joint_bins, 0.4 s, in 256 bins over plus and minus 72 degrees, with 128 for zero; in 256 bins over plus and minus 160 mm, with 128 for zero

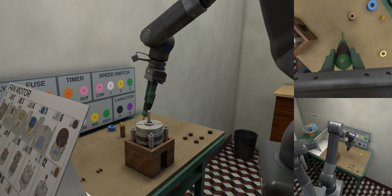R joints 9 35 86 12 50 125, 571 -104 183, 19 14 -97, 63 -78 1, 33. Torso joints 503. Base. Camera 243 608 381, 41 -88 -24, -91 -42 -1

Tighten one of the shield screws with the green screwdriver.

128 127 127 128 130 128 55 128 128 128 128
